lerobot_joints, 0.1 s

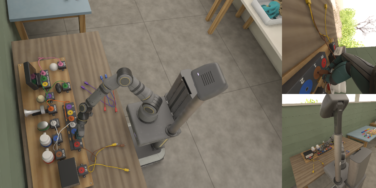R joints 44 46 37 105 45 28 -159, 542 17 72, 54 0 -84, 0 100 0, 3, tips 11 28 104, 13 50 105, 6 38 53. Torso joints 580. Base. Camera 539 504 1556, -29 -40 -87, -93 31 17
{"j1.pos": 43.8, "j2.pos": 45.6, "j3.pos": 37.3, "j4.pos": 104.7, "j5.pos": 45.1, "j6.pos": 28.4, "j7.pos": -159.3, "grip.pos": 4, "thumb_x.pos": 11.4, "thumb_y.pos": 27.9, "thumb_z.pos": 104.0, "index_x.pos": 13.2, "index_y.pos": 49.5, "index_z.pos": 105.4, "middle_x.pos": 5.5, "middle_y.pos": 37.5, "middle_z.pos": 52.6, "t1.pos": 579.5, "forward.pos": 0.0, "left.pos": 0.0, "turn_left.pos": 0.0}

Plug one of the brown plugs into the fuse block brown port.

{"j1.pos": 34.4, "j2.pos": 44.9, "j3.pos": 28.2, "j4.pos": 97.3, "j5.pos": 38.5, "j6.pos": 37.4, "j7.pos": -143.7, "grip.pos": 0, "thumb_x.pos": 17.0, "thumb_y.pos": 43.8, "thumb_z.pos": 98.1, "index_x.pos": 15.8, "index_y.pos": 33.3, "index_z.pos": 99.2, "middle_x.pos": 5.5, "middle_y.pos": 37.0, "middle_z.pos": 53.2, "t1.pos": 579.1, "forward.pos": 0.0, "left.pos": -0.1, "turn_left.pos": 0.0}
